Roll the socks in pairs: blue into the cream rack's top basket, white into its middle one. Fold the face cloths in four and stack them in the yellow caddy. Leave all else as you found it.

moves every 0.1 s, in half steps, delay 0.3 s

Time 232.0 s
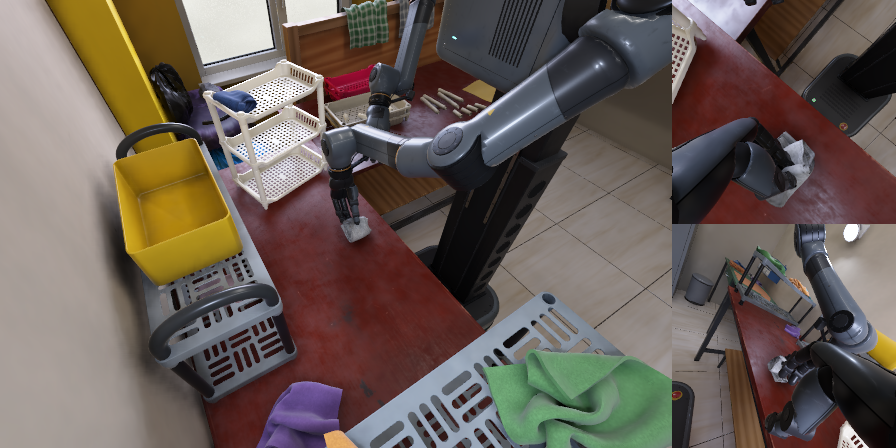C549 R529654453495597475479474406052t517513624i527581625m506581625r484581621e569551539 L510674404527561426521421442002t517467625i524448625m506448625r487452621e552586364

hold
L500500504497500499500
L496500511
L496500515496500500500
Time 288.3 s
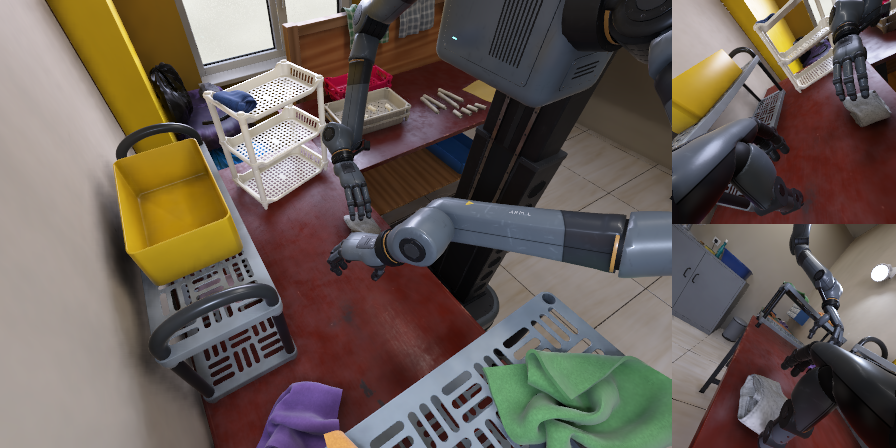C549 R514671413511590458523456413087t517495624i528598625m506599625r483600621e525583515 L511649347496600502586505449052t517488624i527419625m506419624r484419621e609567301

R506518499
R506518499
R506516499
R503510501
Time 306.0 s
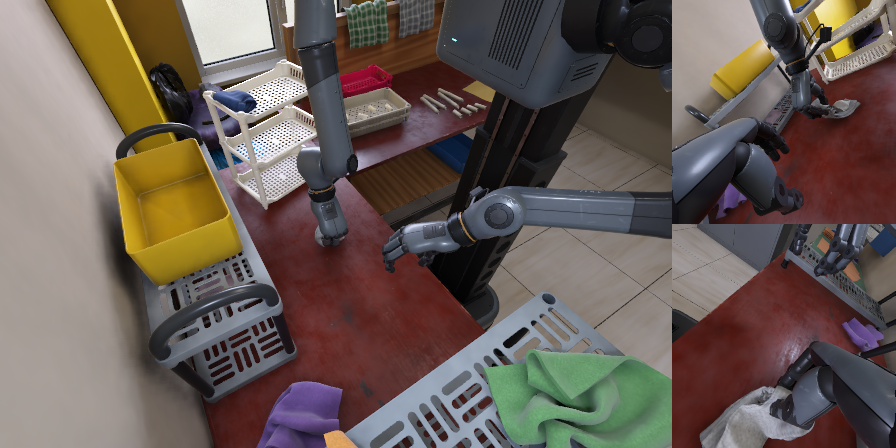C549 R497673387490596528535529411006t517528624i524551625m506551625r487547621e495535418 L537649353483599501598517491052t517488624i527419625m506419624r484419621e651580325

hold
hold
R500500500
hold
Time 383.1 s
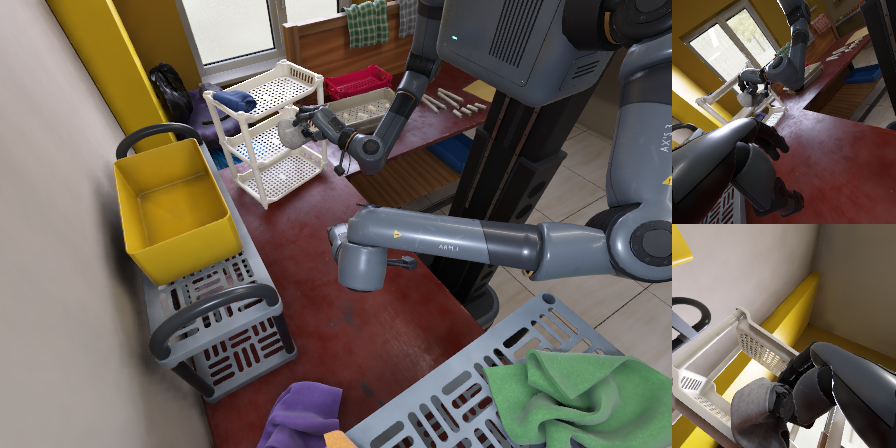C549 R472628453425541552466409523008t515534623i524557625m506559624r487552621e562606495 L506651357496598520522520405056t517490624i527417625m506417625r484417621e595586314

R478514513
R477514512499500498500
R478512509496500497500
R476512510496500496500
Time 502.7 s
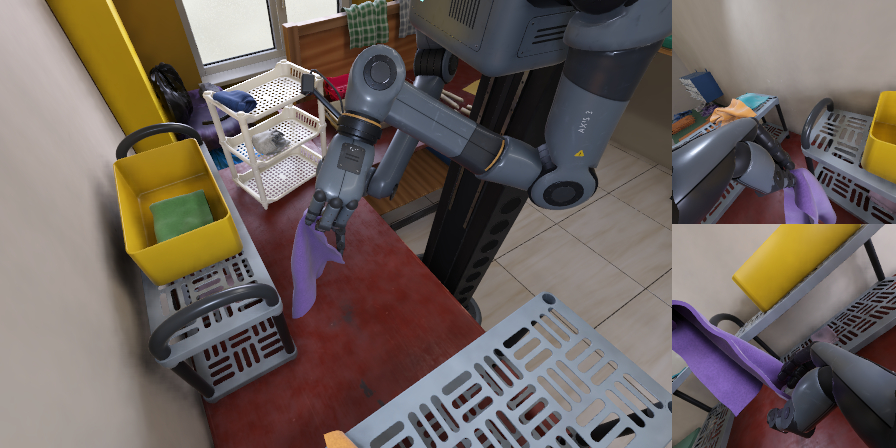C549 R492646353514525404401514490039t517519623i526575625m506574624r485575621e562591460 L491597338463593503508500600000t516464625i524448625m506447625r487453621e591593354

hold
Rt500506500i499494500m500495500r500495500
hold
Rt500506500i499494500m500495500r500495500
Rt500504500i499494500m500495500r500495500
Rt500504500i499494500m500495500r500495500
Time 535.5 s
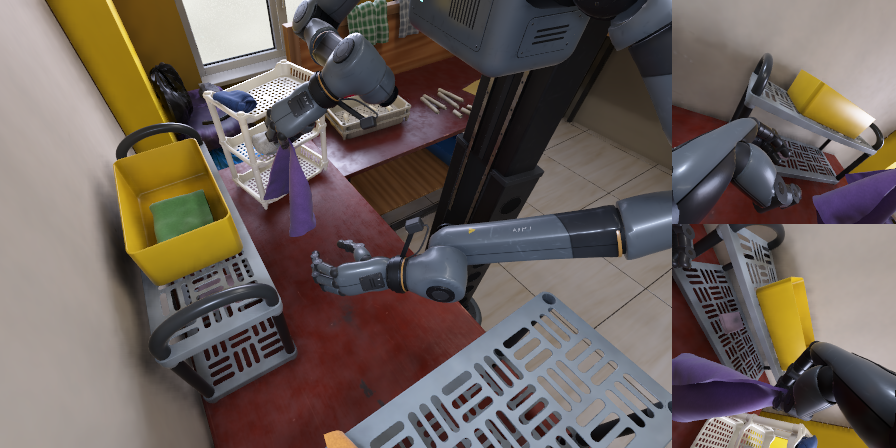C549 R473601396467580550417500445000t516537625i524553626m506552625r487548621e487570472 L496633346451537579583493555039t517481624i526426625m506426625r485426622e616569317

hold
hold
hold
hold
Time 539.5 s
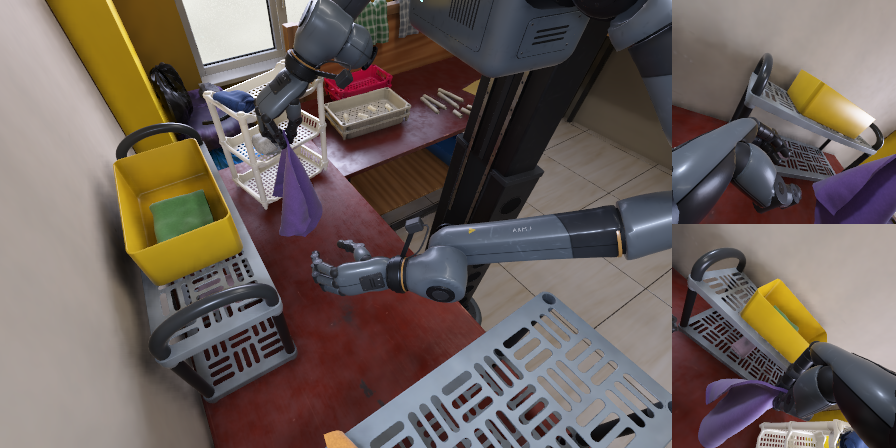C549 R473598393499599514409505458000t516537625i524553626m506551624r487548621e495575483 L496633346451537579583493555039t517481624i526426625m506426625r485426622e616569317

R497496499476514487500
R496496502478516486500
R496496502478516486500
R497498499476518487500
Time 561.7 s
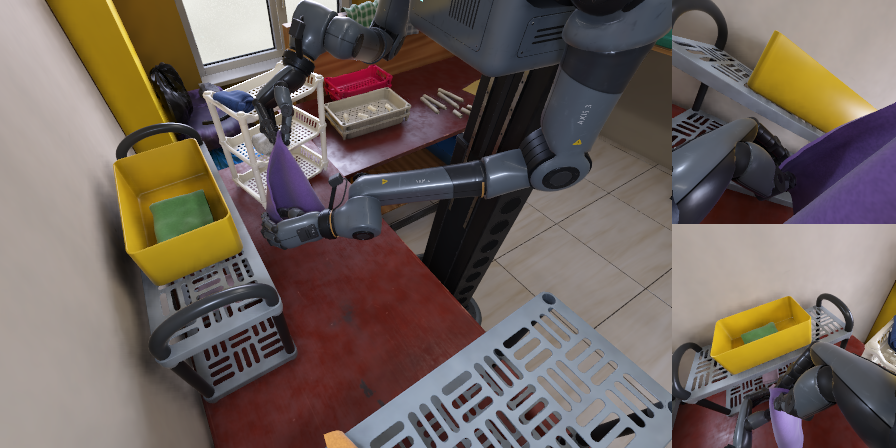C549 R471595389516571431405529509000t514537624i524552625m506551624r487548621e533587493 L461637376436534569572497569003t517465624i524445625m506445625r487443621e594592364

Lt501484495i499510497m500504497
Lt502477492i499514495m500507496
hold
hold
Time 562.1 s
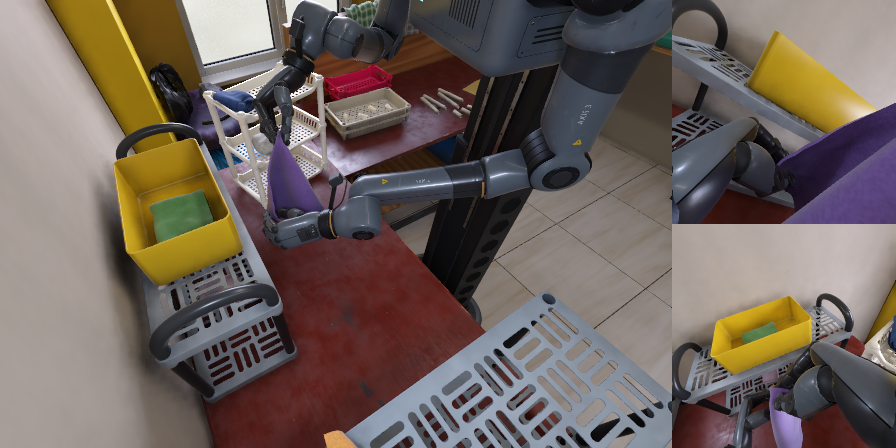C549 R471595389516571431405529509000t514537624i524552625m506551624r487548621e533587493 L461637376436534569572497569000t517464624i524447625m506448625r487450621e594592364

hold
Li499514495
hold
hold
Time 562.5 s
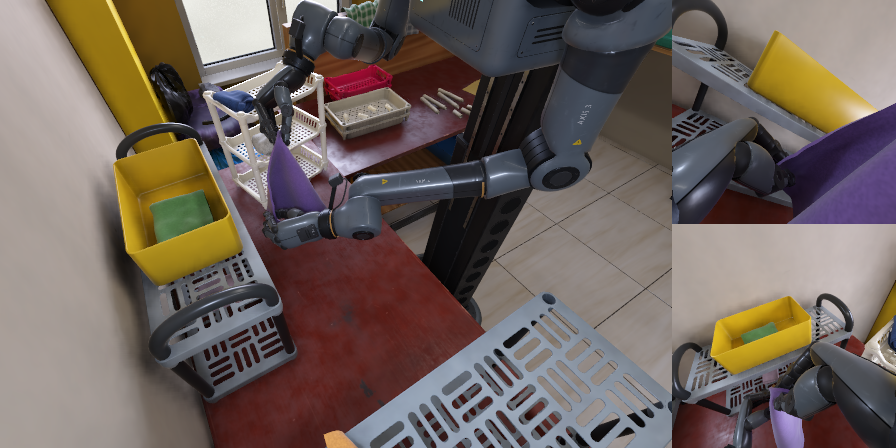C549 R471595389516571431405529509000t514537624i524552625m506551624r487548621e533587493 L461637376436534569572497569000t516463625i524448625m506449625r487452621e594592364

Lt503477491m500508496
hold
hold
hold
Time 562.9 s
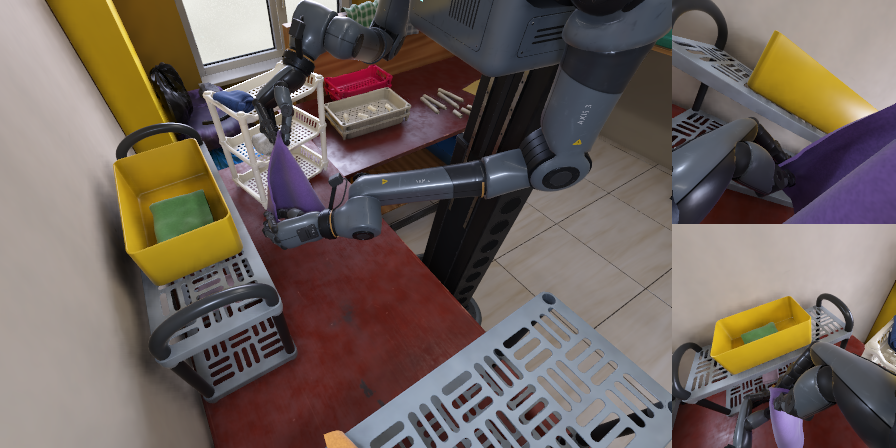C549 R471595389516571431405529509000t514537624i524552625m506551624r487548621e533587493 L461637376436534569572497569000t516464625i524449625m506449625r487452621e594592364

hold
hold
hold
hold
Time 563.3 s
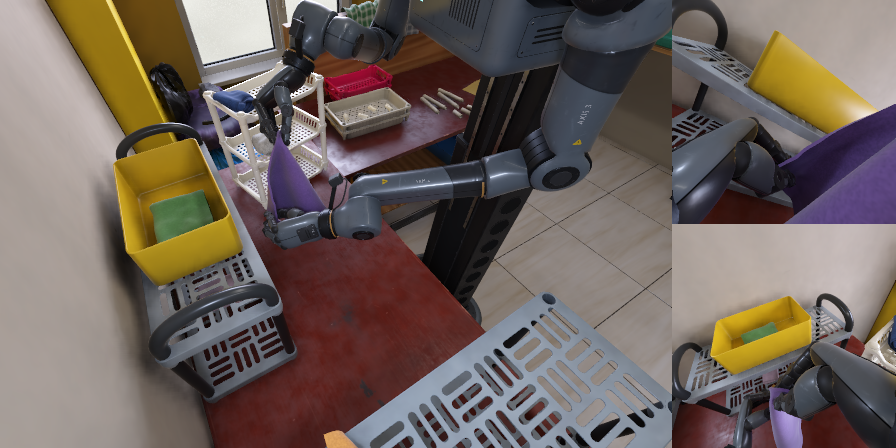C549 R471595389516571431405529509000t514537624i524552625m506551624r487548621e533587493 L461637376436534569572497569000t516464625i524449625m506450625r487452621e594592364

hold
hold
hold
hold
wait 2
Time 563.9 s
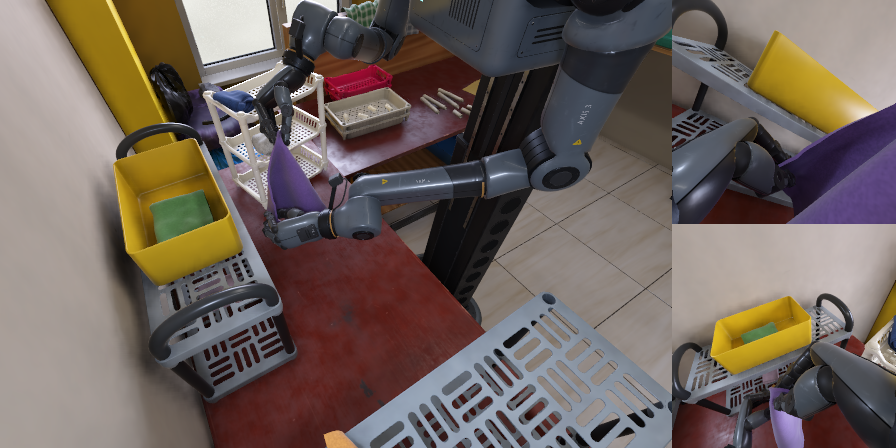C549 R471595389516571431405529509000t514537624i524552625m506551624r487548621e533587493 L461637376436534569572497569000t516464625i524449625m506450625r487452621e594592364

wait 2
R501502502504496503500 L506494490496504497500
R501504502507490505500 L514490482493508495500
R502506504512484507500 L522486471488512490500
R502510504515482508500e469486518 L529480463486514489500e526492427
R503512505514480511500 L532476462483516488500e527486415
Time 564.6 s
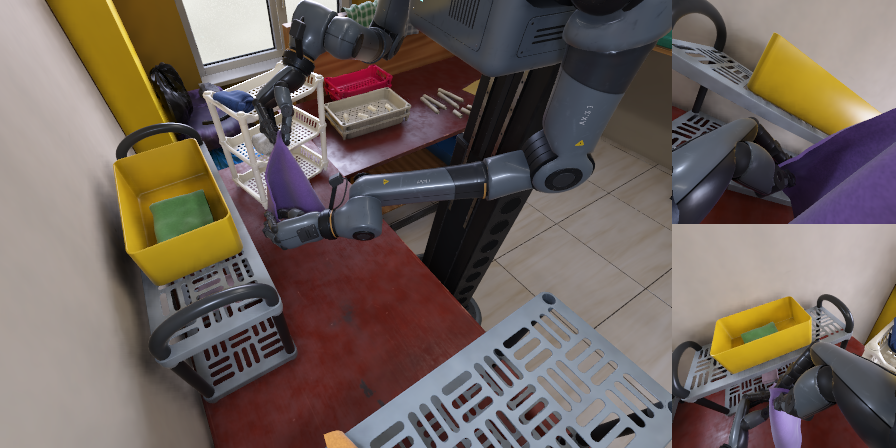C549 R471596390516573434404527506000t514537624i524552625m506551624r487548621e532587493 L463636374438537569574497567000t516464625i524449625m506450625r487452621e595592361

R505512506515478513500 L531476464481518489500
R505512506515478513500 L531476467481518489500
R507514505515480513500 L531478469481518489500
R506514504514480511500 L532478471479518490500
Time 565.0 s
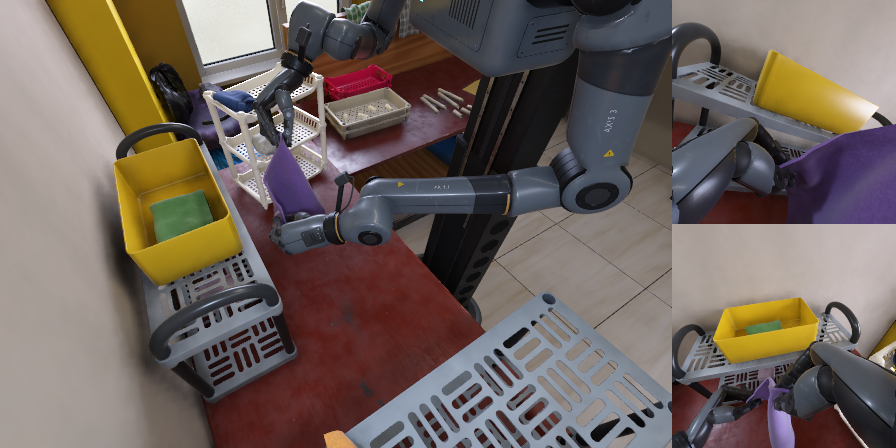C549 R472598391519581445402519494000t514537624i524552625m506551624r487548621e526583497 L470632366450551570581498559000t516464625i524449625m506450625r487452621e601589345

R508516503512482512500 L531480473478516491500
R510518502512482512500 L530480474478516491500
R513518503512482512500 L531478478479516493500
R512518501511482513500 L532478480479516493500
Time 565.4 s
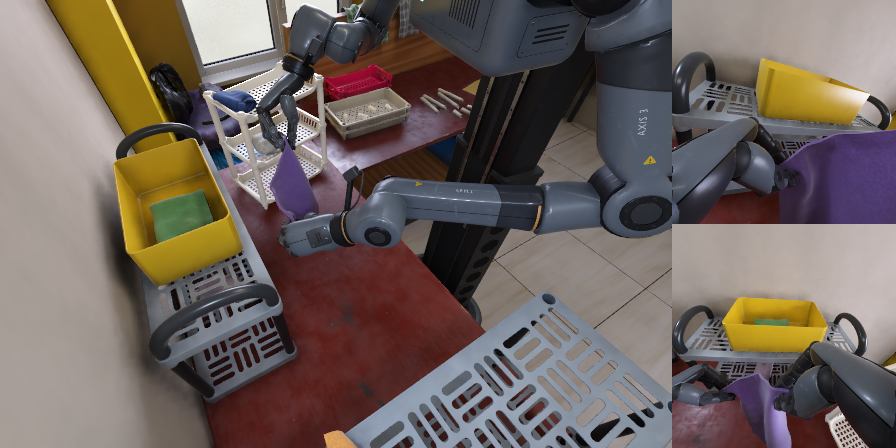C549 R473601392519588456402513483000t515537624i524552625m506551624r487548621e523582499 L476629360462563568587499550000t516464625i524449625m506450625r487452621e604585332

R512518501511484513500 L532478480477516494500
R513520503511484513500 L531478480475516495500
R516522501511484513500 L531480482476516496500
R516522501508486512500 L531482487476516496500
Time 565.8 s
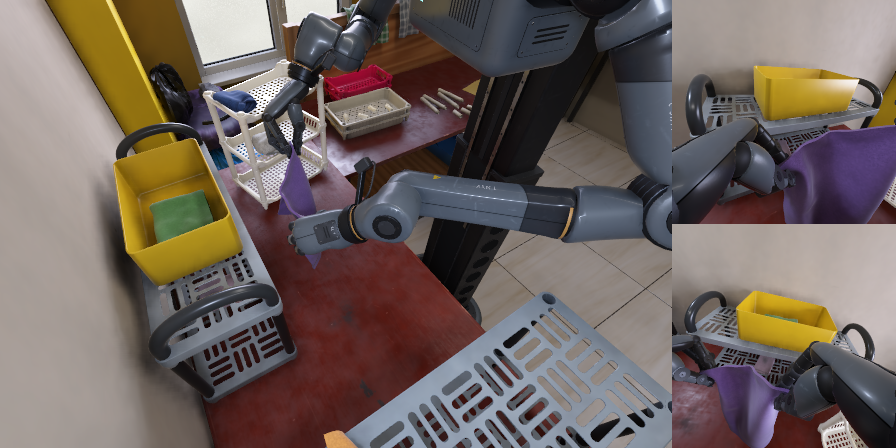C549 R476606393515593467405504470000t515537624i524552625m506551624r487548621e521579501 L485624355474577558592502538000t516464625i524449625m506450625r487452621e607575318

R516520501508486512500 L532484489476514496500
R519520502508486512500 L531486491476514496500
R519520502508486512500 L530488494476512496500i499513495
R521520503508488512500 L530490498474512497500
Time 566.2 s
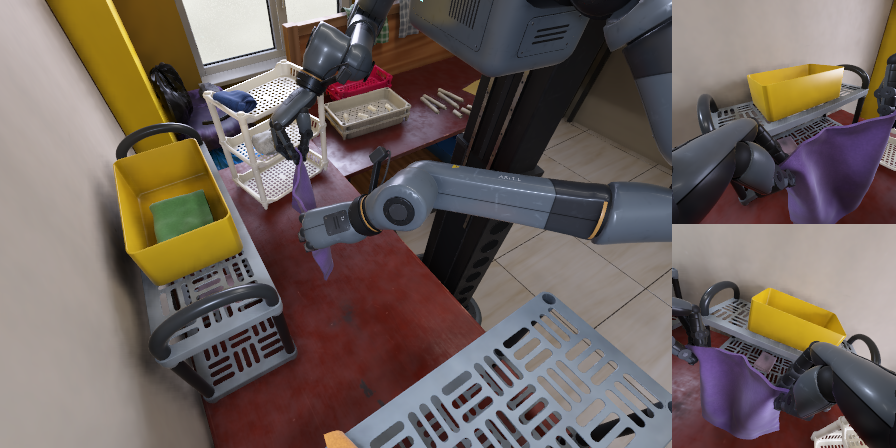C549 R479611394509596475409498460000t515537624i524552625m506551624r487548621e521578503 L492621351482587545596506527000t516464625i524450625m506450625r487452621e610567311

R523518502507488510500 L530492501473510500500
R525516501505488511500 L529494504473510500500
R524516499505490511500 L529496506475510499500
R521514498506492508500e501500502 L522496505479508499500
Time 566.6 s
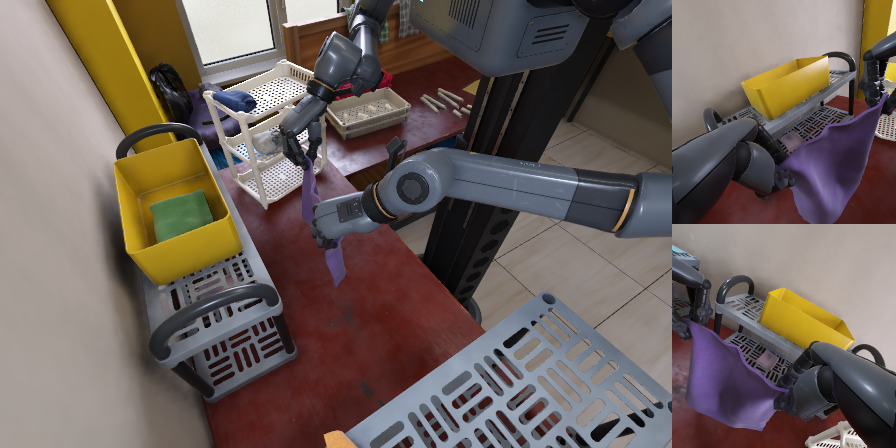C549 R483615394503598481413494452000t515537624i524552625m506551624r487548621e521578504 L498619350487594531598508518000t516464625i524450625m506450625r487452621e612563309

R517510498504494504500e498500501 L516498505485504501500
R509504500e501500502 L508500503491502500500
hold
R500498500500500500500
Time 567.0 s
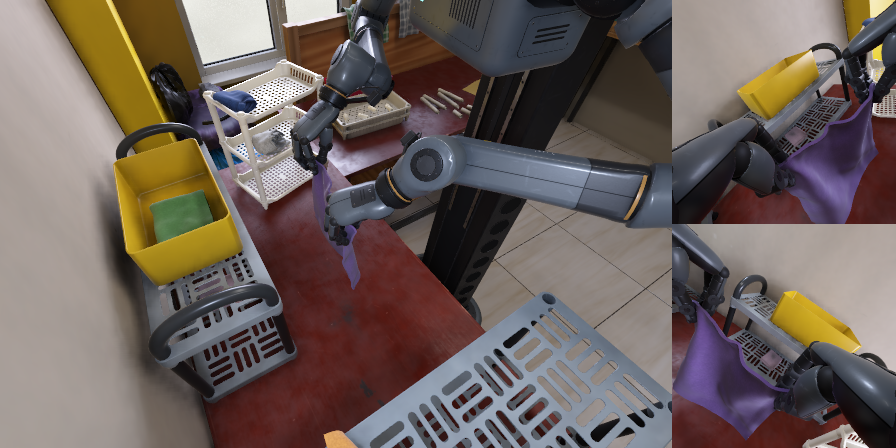C549 R488618394498599485417490445000t515537624i524552625m506551624r487548621e523578505 L503618350488598515599510511000t516464625i524450625m506450625r487452621e615562310

hold
hold
R500500500
hold
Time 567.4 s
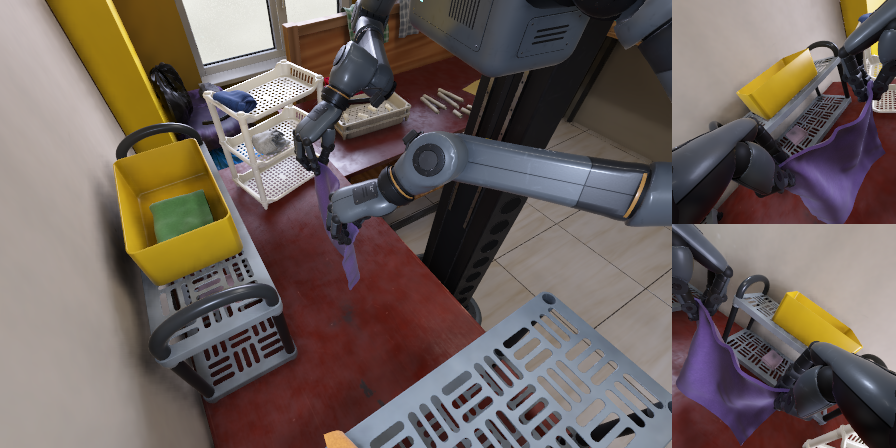C549 R488618394497599486417490445000t515537624i524552625m506551624r487548621e523578505 L504618350488599513599510510000t516464625i524450625m506450625r487452621e616562310

hold
hold
hold
hold
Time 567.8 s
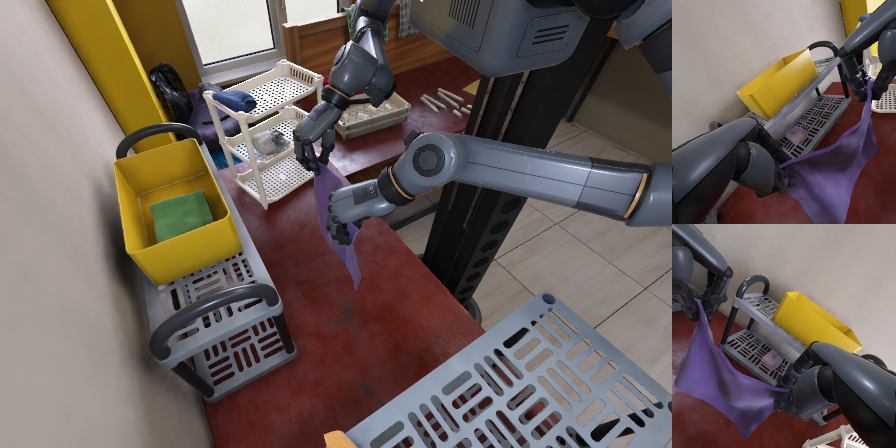C549 R488618394497599486417490445000t515537624i524552625m506551624r487548621e523578505 L504618350488599513599510510000t516464625i524450625m506450625r487452621e616562310

hold
hold
hold
hold
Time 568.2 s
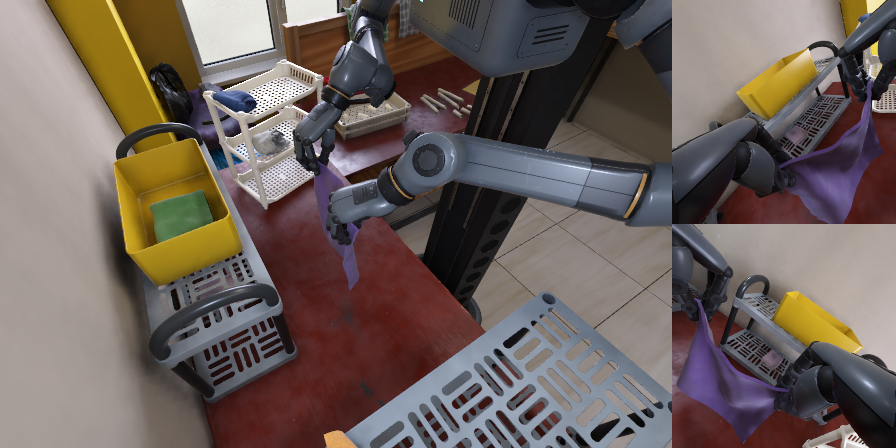C549 R488618394497599486417490445000t515537624i524552625m506551624r487548621e523578505 L504618350488599513599510510000t516464625i524450625m506450625r487452621e616562310

hold
hold
hold
hold
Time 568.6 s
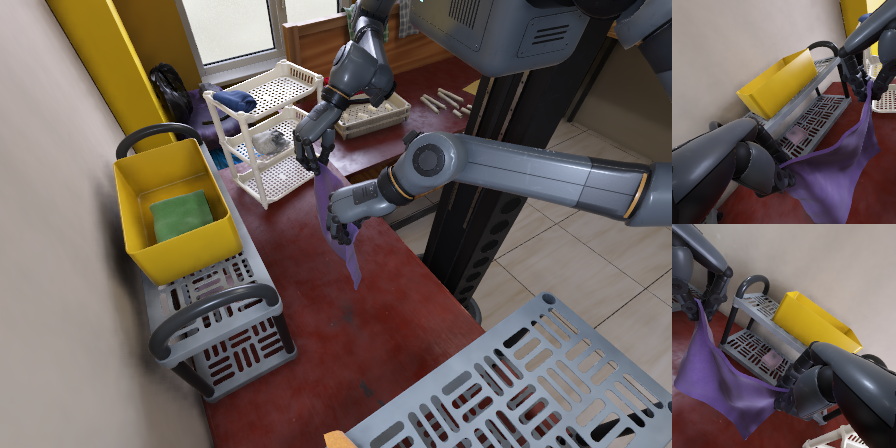C549 R488618394497599486417490445000t515537624i524552625m506551624r487548621e523578505 L504618350488599513599510510000t516464625i524450625m506450625r487452621e616562310

hold
hold
hold
hold
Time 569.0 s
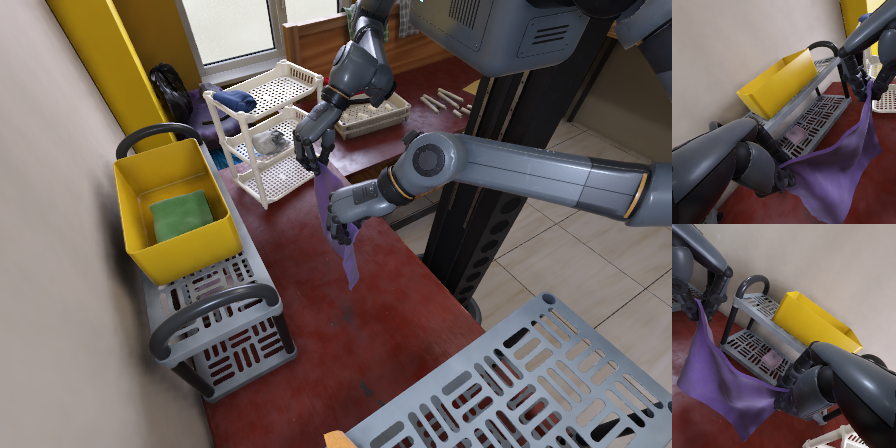C549 R488618394497599486417490445000t515537624i524552625m506551624r487548621e523578505 L504618350488599513599510510000t516464625i524450625m506450625r487452621e616562310

hold
hold
hold
hold
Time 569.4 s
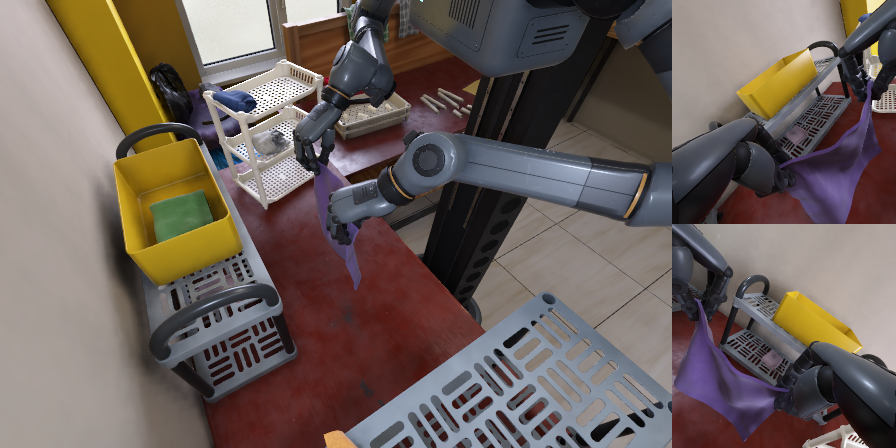C549 R488618394497599486417490445000t515537624i524552625m506551624r487548621e523578505 L504618350488599513599510510000t516464625i524450625m506450625r487452621e616562310

hold
hold
hold
hold
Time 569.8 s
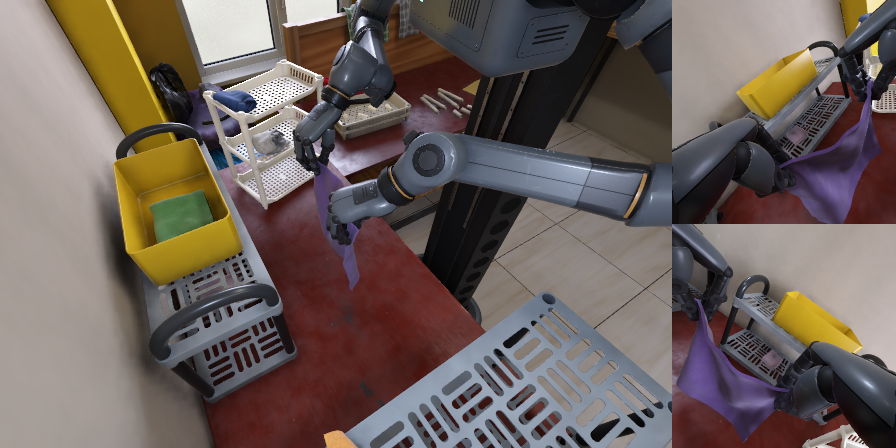C549 R488618394497599486417490445000t515537624i524552625m506551624r487548621e523578505 L504618350488599513599510510000t516464625i524450625m506450625r487452621e616562310

hold
hold
hold
hold
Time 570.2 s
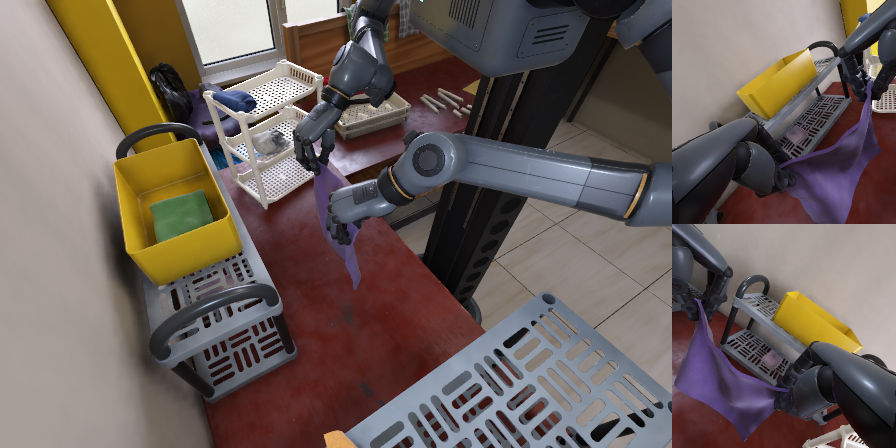C549 R488618394497599486417490445000t515537624i524552625m506551624r487548621e523578505 L504618350488599513599510510000t516464625i524450625m506450625r487452621e616562310

hold
hold
hold
hold
hold
